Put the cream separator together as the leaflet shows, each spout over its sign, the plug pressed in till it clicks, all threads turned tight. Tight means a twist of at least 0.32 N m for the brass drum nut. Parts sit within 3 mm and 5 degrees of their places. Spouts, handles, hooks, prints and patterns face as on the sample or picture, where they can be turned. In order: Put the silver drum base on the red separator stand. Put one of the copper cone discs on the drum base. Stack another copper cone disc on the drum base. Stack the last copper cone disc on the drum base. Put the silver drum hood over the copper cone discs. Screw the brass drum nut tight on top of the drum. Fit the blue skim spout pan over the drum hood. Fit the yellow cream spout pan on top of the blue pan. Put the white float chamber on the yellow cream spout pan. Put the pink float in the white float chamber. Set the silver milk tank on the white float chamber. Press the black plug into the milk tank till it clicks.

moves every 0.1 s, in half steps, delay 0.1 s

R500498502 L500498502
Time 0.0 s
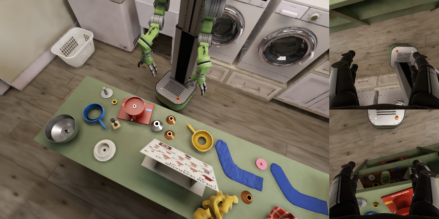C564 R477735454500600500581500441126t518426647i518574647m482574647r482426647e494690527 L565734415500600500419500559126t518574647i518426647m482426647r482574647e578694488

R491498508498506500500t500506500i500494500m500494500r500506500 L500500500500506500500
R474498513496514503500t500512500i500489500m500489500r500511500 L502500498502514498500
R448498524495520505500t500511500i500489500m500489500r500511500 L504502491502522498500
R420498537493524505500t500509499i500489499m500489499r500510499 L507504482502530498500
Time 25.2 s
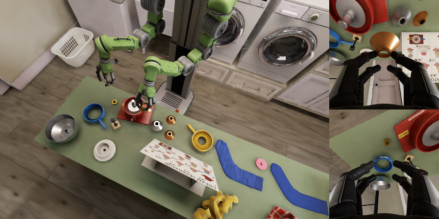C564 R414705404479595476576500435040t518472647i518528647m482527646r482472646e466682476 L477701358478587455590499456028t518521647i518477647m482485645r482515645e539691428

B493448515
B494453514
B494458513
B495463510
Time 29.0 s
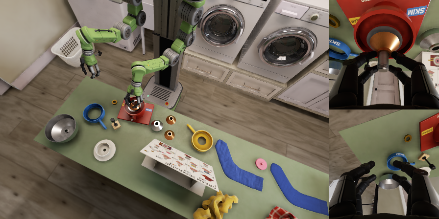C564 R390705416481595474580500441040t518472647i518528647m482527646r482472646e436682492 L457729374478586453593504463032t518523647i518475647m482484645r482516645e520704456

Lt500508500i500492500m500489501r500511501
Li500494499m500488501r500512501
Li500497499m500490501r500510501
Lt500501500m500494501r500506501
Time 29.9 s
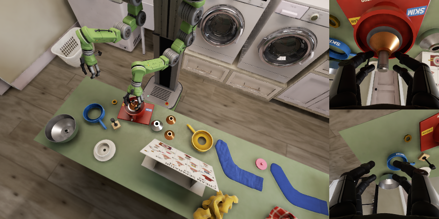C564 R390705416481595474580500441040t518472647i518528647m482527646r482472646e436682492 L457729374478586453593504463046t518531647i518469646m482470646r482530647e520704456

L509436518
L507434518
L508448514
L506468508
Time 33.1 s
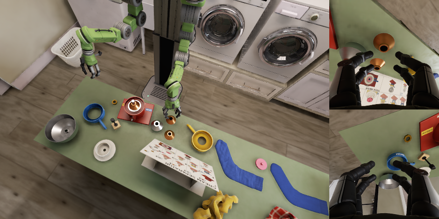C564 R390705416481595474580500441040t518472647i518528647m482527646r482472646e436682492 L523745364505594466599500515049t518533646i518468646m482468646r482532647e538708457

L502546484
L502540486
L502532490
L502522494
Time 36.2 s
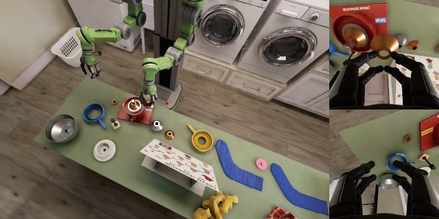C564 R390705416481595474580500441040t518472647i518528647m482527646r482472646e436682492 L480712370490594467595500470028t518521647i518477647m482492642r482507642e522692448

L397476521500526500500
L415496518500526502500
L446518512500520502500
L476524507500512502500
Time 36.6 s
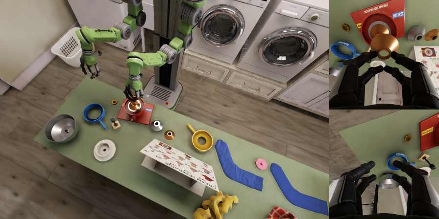C564 R390705416481595474580500441040t518472647i518528647m482527646r482472646e436682492 L460707374484594469588500453028t518521647i518477647m482492642r482507642e513686445

hold
hold
hold
hold
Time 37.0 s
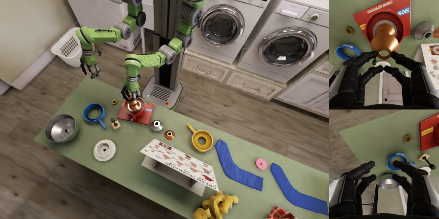C564 R390705416481595474580500441040t518472647i518528647m482527646r482472646e436682492 L456710375482594470586500449028t518521647i518477647m482492642r482507642e512687446

L502506498506502500500
L502514496510502500500
L502530494510500500500
L504548498506500500500
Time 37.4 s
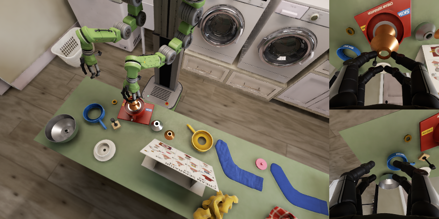C564 R390705416481595474580500441040t518472647i518528647m482527646r482472646e436682492 L456712374482595474585502448028t518521647i518477647m482492642r482507642e512687444

L504556500
L504556502
L502542502
L502528502
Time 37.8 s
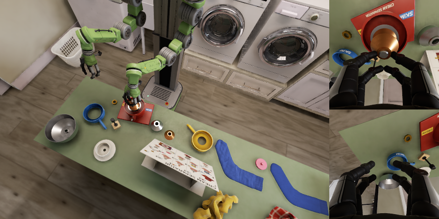C564 R390705416481595474580500441040t518472647i518528647m482527646r482472646e436682492 L456723374482596477585504448028t518521647i518477647m482492642r482507642e513691445

L502518502
L502514502
L502508502
hold
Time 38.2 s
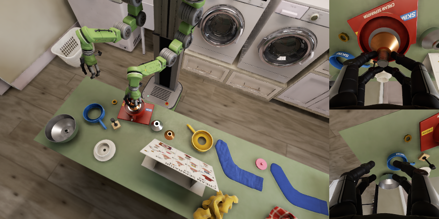C564 R390705416481595474580500441040t518472647i518528647m482527646r482472646e436682492 L456728374482595477585504448028t518521647i518477646m482492642r482507642e514693446

hold
L502502502502500500500t500495499i500508498
Lt501500500i500501500
Lt500501500i500499500m500499500r500501500
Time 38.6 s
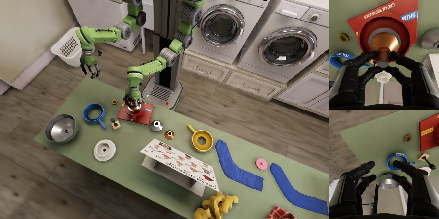C564 R390705416481595474580500441040t518472647i518528647m482527646r482472646e436682492 L456728374481596477585504448028t518521647i518477646m482492642r482507642e514693446

Lt500502500i500498500m500498500r500502500
Lt500502500i500498500m500497500r500503500
L502500502t500503500i500498500m500496501r500504501
Lt500509500i500491500m500486503r500516503
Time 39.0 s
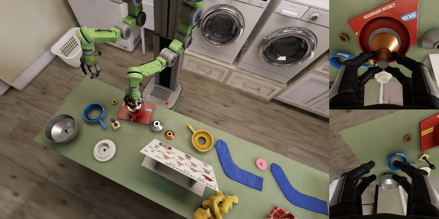C564 R390705416481595474580500441040t518472647i518528647m482527646r482472646e436682492 L456729374482596477585504448033t518524647i518474647m482490642r482509642e514693445

Lt500511500i500491500m500483504r500518504
Lt500506500i500494500m500485503r500516503
Lt500501500i500499500m500490502r500510502
Lt500498500i500502500
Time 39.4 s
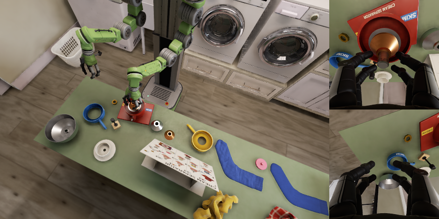C564 R390705416481595474580500441040t518472647i518528647m482527646r482472646e436682492 L456729374482596477585504448050t518533647i518467647m482474646r482527646e514693446

Lr500503500
L502488502m500498500
L504474504
L506456506
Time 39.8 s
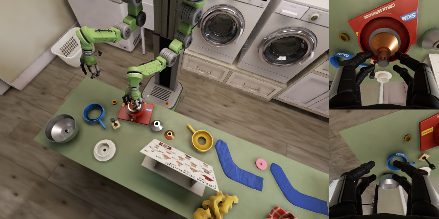C564 R390705416481595474580500441040t518472647i518528647m482527646r482472646e436682492 L456727374481596477585504448047t518531647i518468647m482470646r482531646e514693445

L508444508
L508444508
L506458506
L504474504
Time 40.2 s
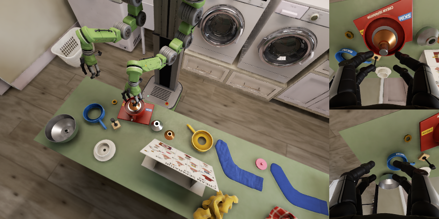C564 R390705416481595474580500441040t518472647i518528647m482527646r482472646e436682492 L458717375481596477585504448047t518531647i518468647m482469646r482531646e514689445

hold
L502496502
hold
hold
L512492496500492500500t500501500i500499500m500498500r500502500
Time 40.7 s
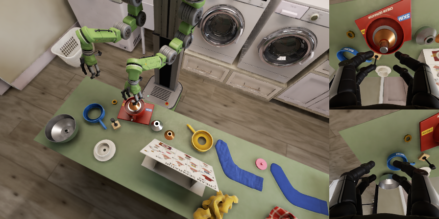C564 R390705416481595474580500441040t518472647i518528647m482527646r482472646e436682492 L458714375482596477585504448047t518531647i518468647m482469646r482531646e513687445

L526484489500482500500
L553480474500476498500m500499500
L577482460500474498500
L589496453500474498500
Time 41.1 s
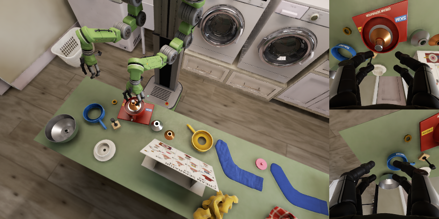C564 R390705416481595474580500441040t518472647i518528647m482527646r482472646e436682492 L463712373485596476590504457048t518532647i518468647m482468646r482532646e515685444

L591514451498474500500
L589530451498476500500
L585538450496476498500
L581542450496476498500
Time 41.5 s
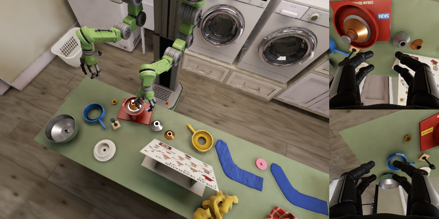C564 R390705416481595474581500441040t518472647i518528647m482527646r482472646e436682492 L482714362490596473597503475048t518532647i518468647m482468646r482532646e522687441

L579544452494476498500
L579546452494476498500
L579548452496474498500
L577548452496472500500
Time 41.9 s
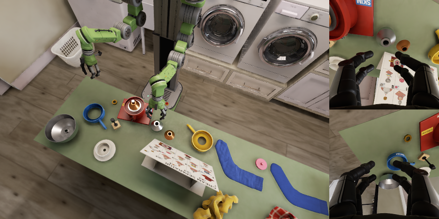C564 R390705416481595474580500441040t518472647i518528647m482527646r482472646e436682492 L499724351496595469600502492048t518532647i518468647m482468646r482532646e527691438

L575550452496470498500
L569556452496470498500
L559560456496472498500
L539556467496478498500
